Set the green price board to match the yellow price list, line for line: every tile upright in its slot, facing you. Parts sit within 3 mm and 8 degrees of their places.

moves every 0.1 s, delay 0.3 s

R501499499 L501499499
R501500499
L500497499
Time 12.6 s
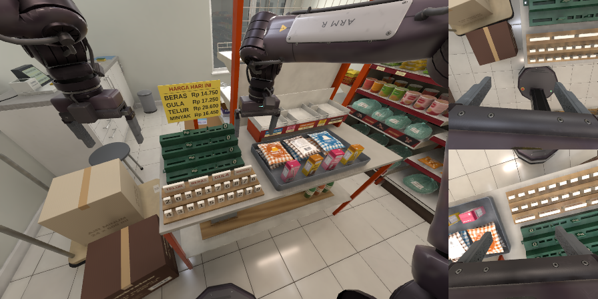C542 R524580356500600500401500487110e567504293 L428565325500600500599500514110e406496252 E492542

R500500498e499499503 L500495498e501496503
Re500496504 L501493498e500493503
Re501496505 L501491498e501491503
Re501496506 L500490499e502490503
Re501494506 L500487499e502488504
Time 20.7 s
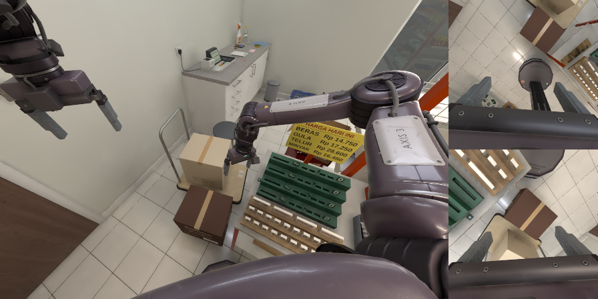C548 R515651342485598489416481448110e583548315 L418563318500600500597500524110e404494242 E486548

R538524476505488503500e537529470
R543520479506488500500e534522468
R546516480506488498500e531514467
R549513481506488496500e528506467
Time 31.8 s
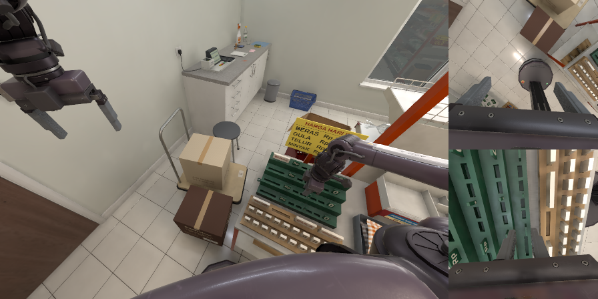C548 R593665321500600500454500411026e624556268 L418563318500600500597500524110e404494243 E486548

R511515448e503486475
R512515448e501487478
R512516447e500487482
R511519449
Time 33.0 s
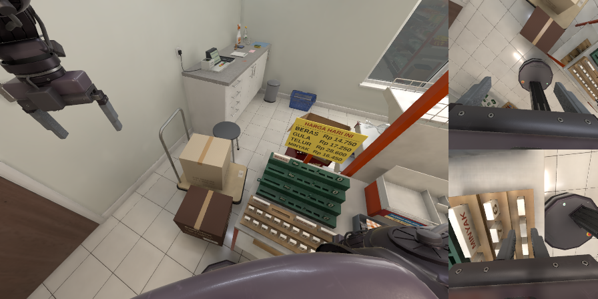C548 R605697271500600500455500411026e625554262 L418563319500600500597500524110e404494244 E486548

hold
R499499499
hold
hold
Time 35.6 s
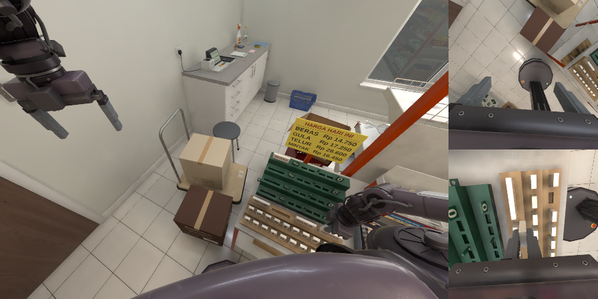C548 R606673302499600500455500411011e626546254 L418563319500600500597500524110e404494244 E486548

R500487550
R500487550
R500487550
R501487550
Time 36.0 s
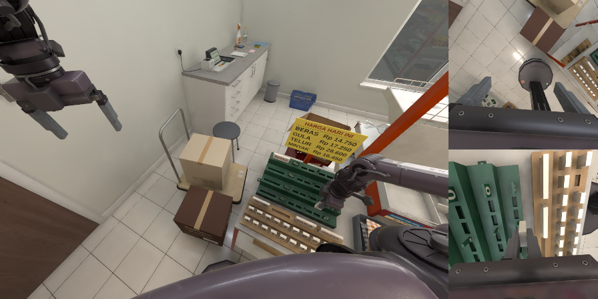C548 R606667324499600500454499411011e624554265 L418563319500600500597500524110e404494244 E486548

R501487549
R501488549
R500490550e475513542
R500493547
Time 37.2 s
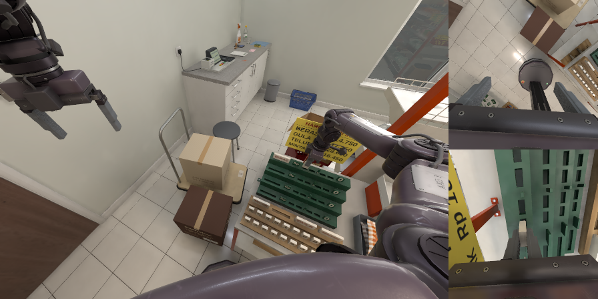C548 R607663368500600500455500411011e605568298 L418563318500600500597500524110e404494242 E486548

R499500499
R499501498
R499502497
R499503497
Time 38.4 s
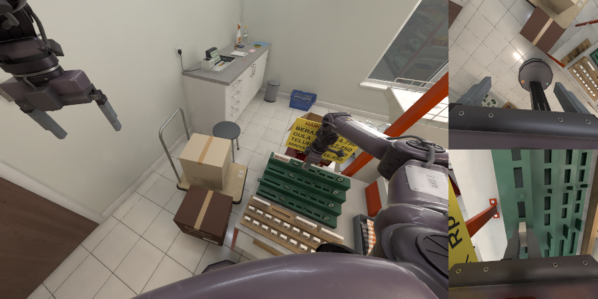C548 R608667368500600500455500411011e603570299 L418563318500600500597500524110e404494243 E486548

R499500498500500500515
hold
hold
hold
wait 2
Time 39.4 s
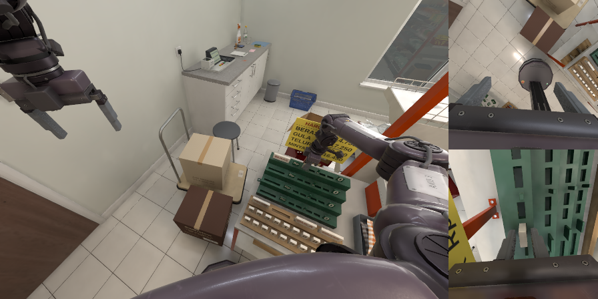C548 R607668368500600500455500411026e603570299 L418563318500600500597500524110e404494243 E486548

R489458492
R477466483
R464485473
R457501468
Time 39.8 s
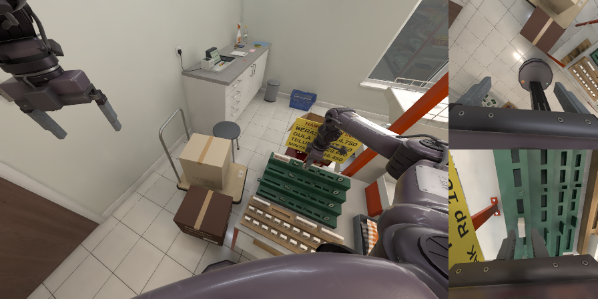C548 R605656366500600500455500411026e608565295 L418563318500600500597500524110e404494242 E486548

R456510468
R457515469
R457516469
R458516469e498504502
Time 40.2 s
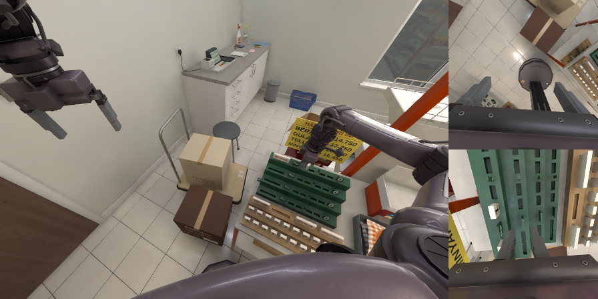C548 R586655353500600500455500411026e614564288 L418563318500600500597500524110e404494243 E486548

R458516469e496504505
R457516469
R457516468
R457516469
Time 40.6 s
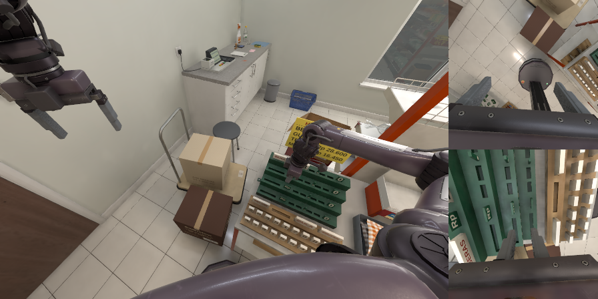C548 R570662341500600500455500411026e614566288 L418563318500600500597500524110e404494243 E486548

R458516470
R459517470
R459518470
R460520470
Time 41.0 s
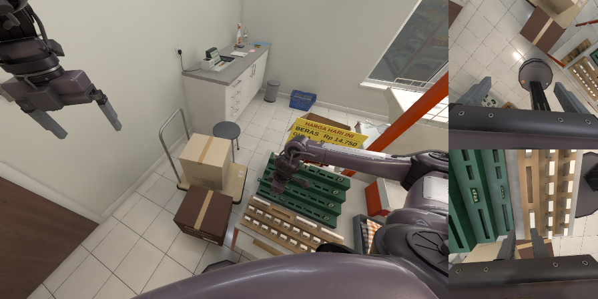C548 R552669328500600500455500411026e609572292 L418563318500600500597500524110e404494243 E486548

R462524472
R467532476
R474540481e475524508
R485540488
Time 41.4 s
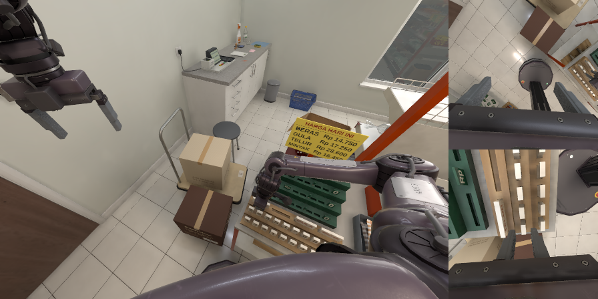C548 R533681314500600500455500411026e601582297 L418563318500600500597500524110e404494243 E486548

R495536495
R500527498
R501516499
R500507500
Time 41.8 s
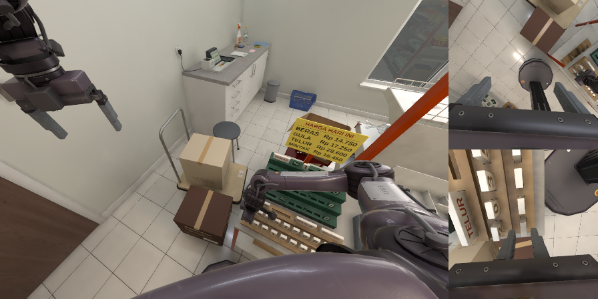C548 R527696310500600500455500411026e592591299 L418563318500600500597500524110e405494243 E486548

hold
hold
hold
hold
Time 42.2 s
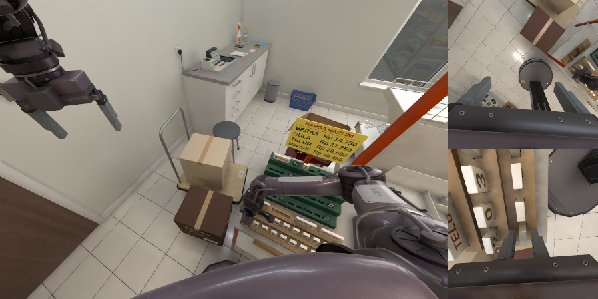C548 R527701310500600500455500411026e591593298 L418563318500600500597500524110e404494243 E486548

hold
R501499500
hold
hold
R500499499500500500474
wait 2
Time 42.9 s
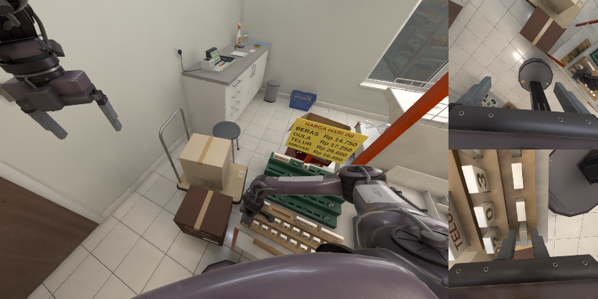C548 R527701311500600500455500411026e591593298 L418563318500600500597500524110e404494243 E486548

R500500499
hold
hold
hold
R500493499
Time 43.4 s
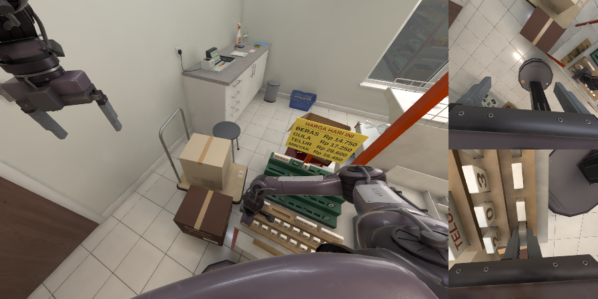C548 R527701311500600500455500411011e591593298 L418563318500600500597500524110e404494243 E486548

R500484499
R503470501
R506458503
R515456508e517476501
R527461514e521473497
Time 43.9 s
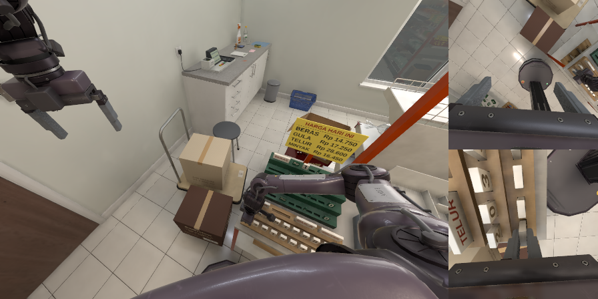C548 R528694311500600500455500411011e594590298 L418563318500600500597500524110e404494243 E486548

R535468519
R539474522
R541479523
R542482525
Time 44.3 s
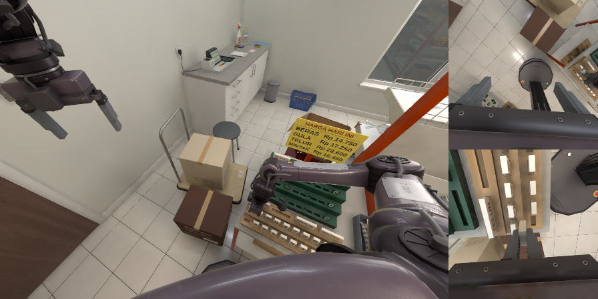C548 R538676317500600500455500411011e604579296 L418563318500600500597500524110e404494243 E486548

R542483524
R541483524
R542483524
R542483524
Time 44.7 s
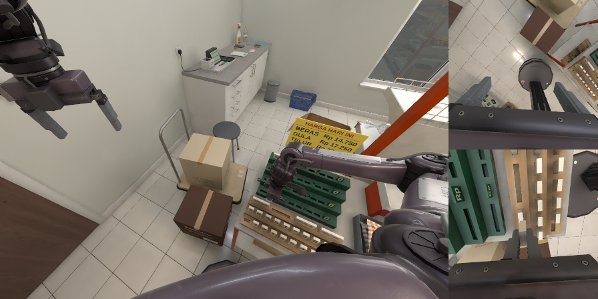C548 R556668328500600500455500411011e612570289 L418563318500600500597500524110e404494243 E486548

R542483524
R542483524
R541483524
R542483524
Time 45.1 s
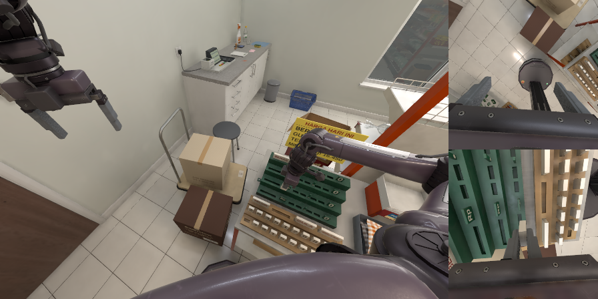C548 R575661339500600500455499411011e616565284 L418563318500600500597500524110e404494243 E486548

R541483524
R541482524e495494510
R541483524e492496514
R541483524
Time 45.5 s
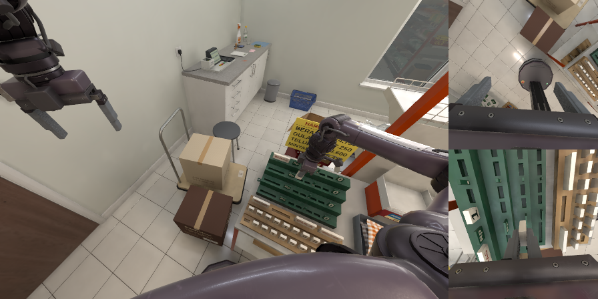C548 R593654350499600500455499411011e616563284 L418563318500600500597500524110e404494243 E486548

R536496520
R530512517
R518525510
R506530503
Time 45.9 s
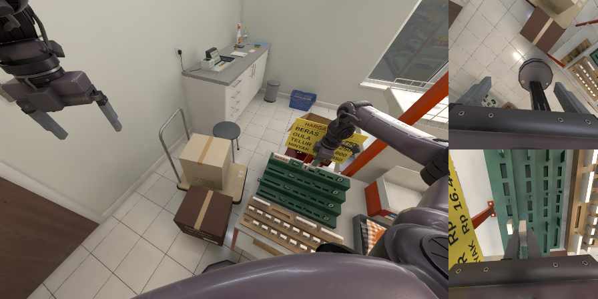C548 R611649361499600500455499411011e613563290 L418563318500600500597500524110e404494243 E486548

R500525498
R499516497
R499507497
hold
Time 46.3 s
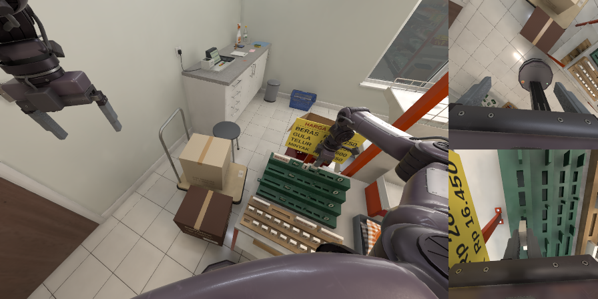C548 R616662364500600500455500411011e608567294 L418563318500600500597500524110e403494242 E486548

hold
hold
hold
hold
R498498498
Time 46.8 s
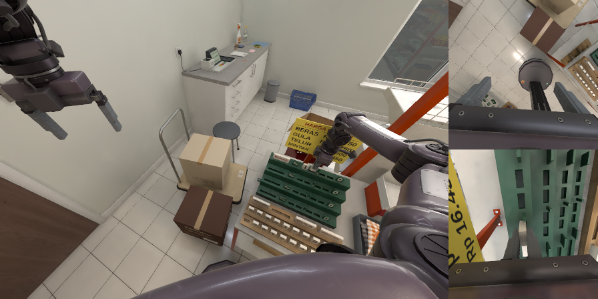C548 R616663364500600500455500411011e608568295 L418563318500600500597500524110e404494243 E486548

hold
R498498498
hold
R499499498
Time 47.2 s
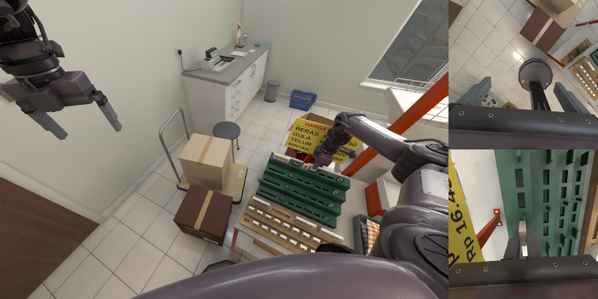C548 R616663364500600500455500411011e608568295 L418563318500600500597500524110e404494243 E486548

hold
R499500498
R499502498
R499503498
R499504498
R499505498
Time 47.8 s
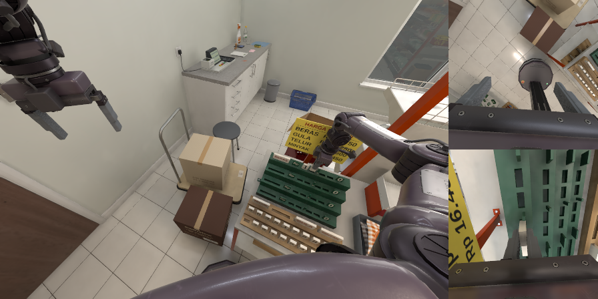C548 R616664364500600500455500411011e608568295 L418563318500600500597500524110e404494243 E486548

R499505498
R499504499
R498504499
R498504498
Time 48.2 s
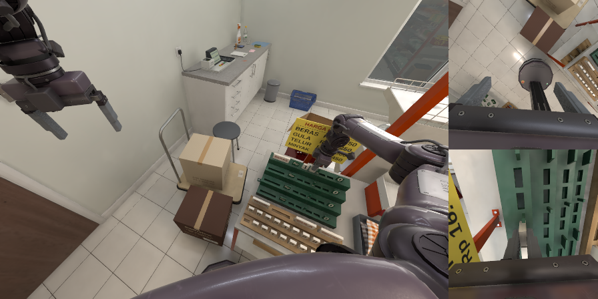C548 R616666363500600500455500411011e607569295 L418563318500600500597500524110e404494243 E486548

hold
hold
R499499498500500500515
hold
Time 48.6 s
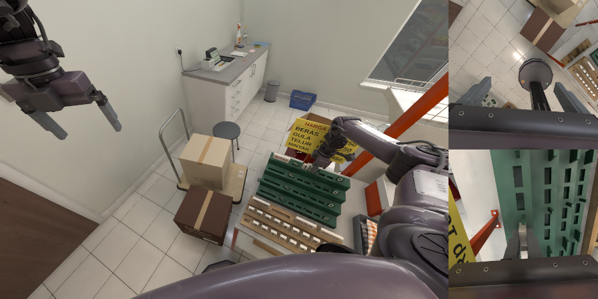C548 R616668363500600500455500411011e607570295 L418563318500600500597500524110e404494243 E486548

hold
hold
hold
hold
R499497499
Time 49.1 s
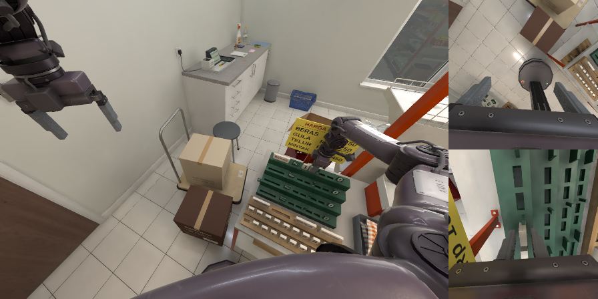C548 R616668363500600500455500411026e606570295 L418563318500600500597500524110e404494243 E486548

R499490499
R499480497
R499467492
R498460485
R498472469
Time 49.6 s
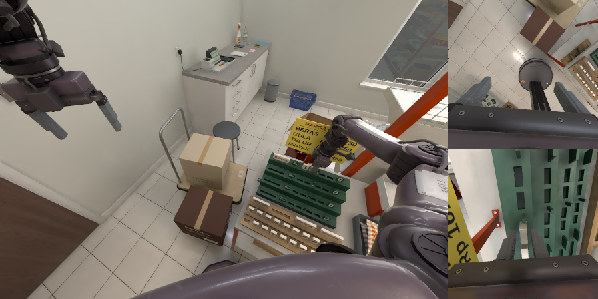C548 R616664363500600500455500411026e608568294 L418563318500600500597500524110e404494243 E486548

R497491455
R497506449
R496514450
R496517451
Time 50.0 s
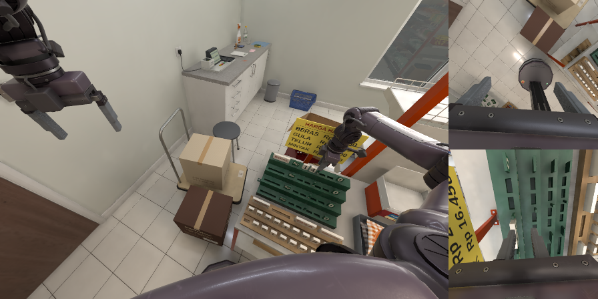C548 R615653352500600500455500411026e618561281 L418563318500600500597500524110e404494243 E486548

R496518452
R496519452
R496519452e506487476
R496518452e504491478
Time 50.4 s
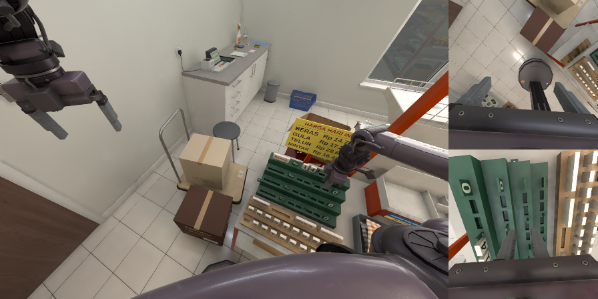C548 R613662328500600500455500411026e624554267 L417563319500600500597500524110e403494243 E486548

R497518452
R497518452
R497519451
R496521453
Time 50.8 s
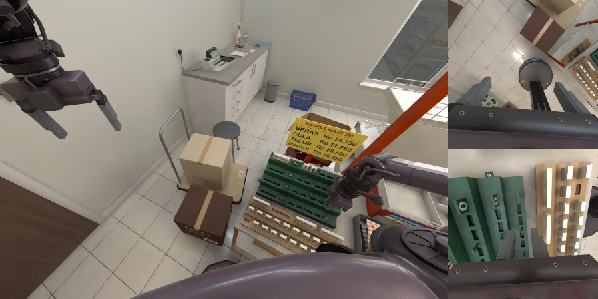C548 R612669310500600500455500411026e626549257 L417563319500600500597500524110e404494243 E486548

R497524456
R498530463
R498536471
R499536484
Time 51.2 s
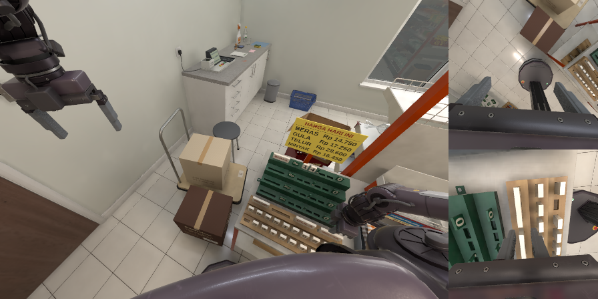C548 R611679290500600500455500411026e626545253 L418563319500600500597500524110e404494244 E486548

R499532494
R499522499
R499512499
R499504499
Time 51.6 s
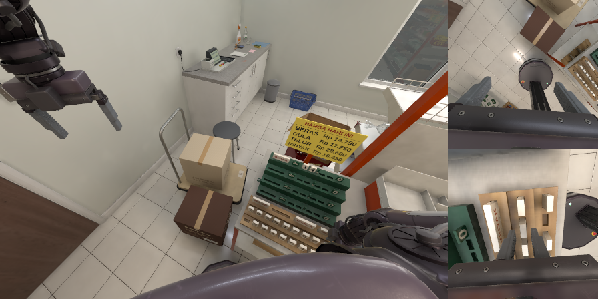C548 R611694282500600500455500411026e625553262 L418563319500600500597500524110e404494244 E486548

hold
hold
hold
hold
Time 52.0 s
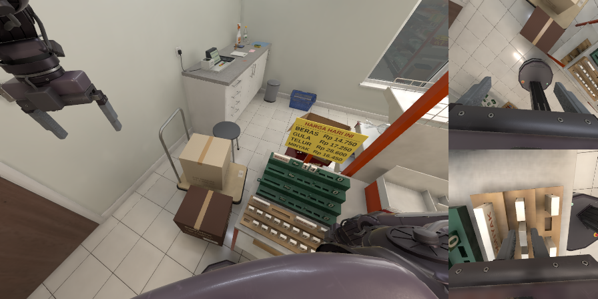C548 R611698282500600500455500411026e625556264 L417563319500600500597500524110e404494243 E486548

hold
R499500500
R500500500
R500500499
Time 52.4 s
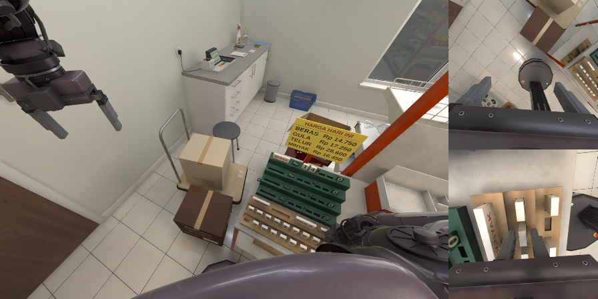C548 R611698282500600500455500411026e625556264 L418563319500600500597500524110e404494244 E486548

hold
hold
hold
R499499499501500500474
hold
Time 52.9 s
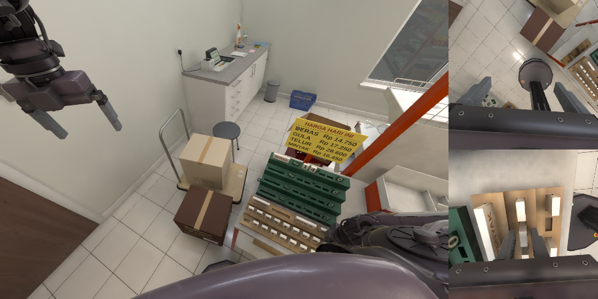C548 R611698282500600500455500411026e624556264 L418563319500600500597500524110e404494244 E486548

hold
hold
hold
hold
R500494499
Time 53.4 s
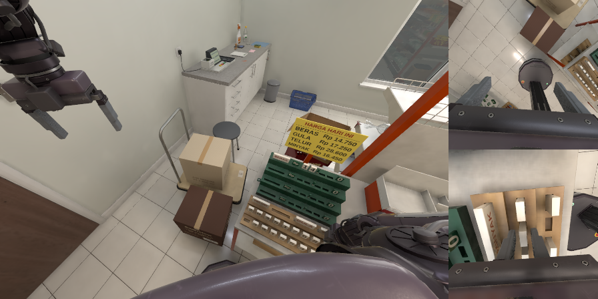C548 R611698282500600500455500411012e625556264 L418563319500600500597500524110e404494244 E486548

R500485499
R500472502
R501458506
R503454516e501477473
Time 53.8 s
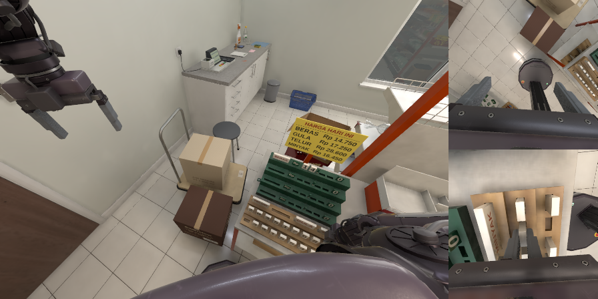C548 R611696282500600500455500411011e625554262 L418563319500600500597500524110e404494244 E486548

R505461529e500489483
R508469541e500501497
R510477547e500509509
R511482550e500514517
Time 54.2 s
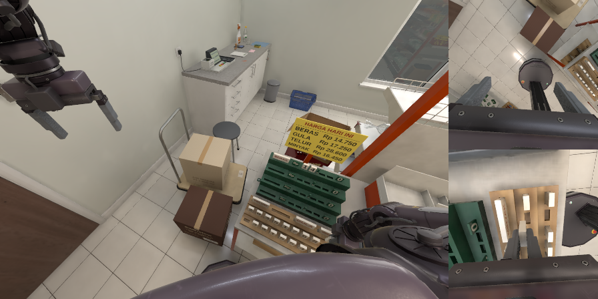C548 R613677290500600501455501411011e626544252 L417563319500600500597500524110e404494244 E486548

R510485550e499517522
R510485550e498518525
R510485549
R510484550
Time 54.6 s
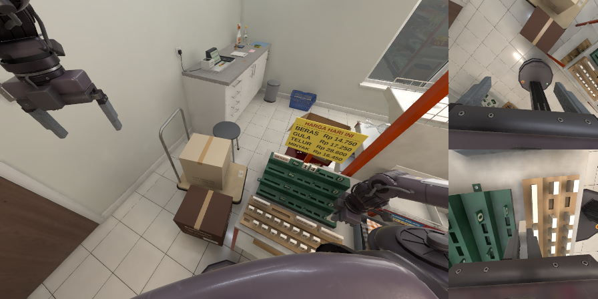C548 R617669312500600500455500411011e625549257 L418563319500600500597500524110e404494243 E486548

R510486550
R511487551
R511489551500500499500
R510493545
